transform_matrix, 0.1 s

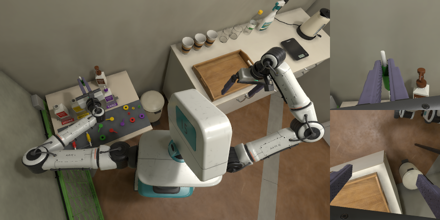R 360 -289 522, 0 0 -100, 0 100 0, 128. L 465 517 344, 83 53 -17, 54 -84 -1, 13. Base. Camera -59 140 1231, 39 -10 -91, 2 -99 12
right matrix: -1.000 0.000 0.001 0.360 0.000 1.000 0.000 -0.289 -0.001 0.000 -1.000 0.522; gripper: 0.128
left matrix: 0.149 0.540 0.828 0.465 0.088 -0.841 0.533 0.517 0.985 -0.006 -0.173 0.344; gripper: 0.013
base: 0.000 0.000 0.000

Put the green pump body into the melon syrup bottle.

right matrix: -1.000 0.000 0.000 0.360 0.000 1.000 0.000 -0.289 0.000 0.000 -1.000 0.521
left matrix: 0.149 0.540 0.828 0.465 0.088 -0.841 0.533 0.517 0.985 -0.006 -0.173 0.331; gripper: 0.009
